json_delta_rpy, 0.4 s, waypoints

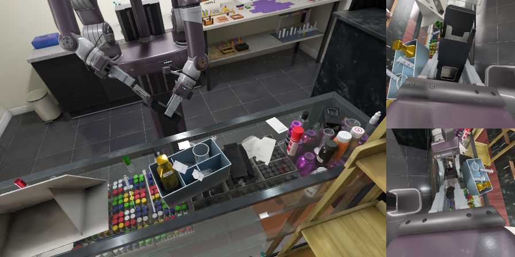R 348 -90 279, 35 66 -67, 89 0 46, 21. L 415 19 152, 34 -69 -63, -88 0 -47, 55. Base. Camera 1073 14 682, -70 10 -70, 24 96 -11

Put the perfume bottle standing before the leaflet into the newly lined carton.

{"right": {"position": {"x": 5.8, "y": 1.6, "z": -5.3}, "rotation": {"roll": 0.4, "pitch": 0.1, "yaw": -0.3}, "grip": 0.16}, "left": {"position": {"x": -1.6, "y": -2.4, "z": 1.6}, "rotation": {"roll": -1.7, "pitch": -0.6, "yaw": -0.7}, "grip": 0.55}, "base": {"forward": -0.1, "left": 0.1, "turn_left": 0.0}}
